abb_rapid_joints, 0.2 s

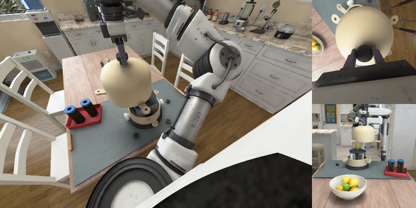R joints 68 116 -60 93 120 -115 -43, 657 -104 462, 1 0 -100, -99 14 -1, 44. Torso joints 623. Base. Head -27 49. Camera 240 -35 652, 58 -30 -75, -45 -89 0
MoveAbsJ [67.6,115.8,-60.2,92.8,119.9,-114.9,-43.0], vmax, fine, tool0;
g_MoveTo 44.0;
Set_torso [623.4];
Set_base [0.0,0.0,0.0];
Set_head [-27.0,49.0];

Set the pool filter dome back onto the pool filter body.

MoveAbsJ [69.3,114.1,-63.0,89.7,116.1,-114.4,-46.0], vmax, fine, tool0;
g_MoveTo 33.0;
Set_head [-26.9,49.0];
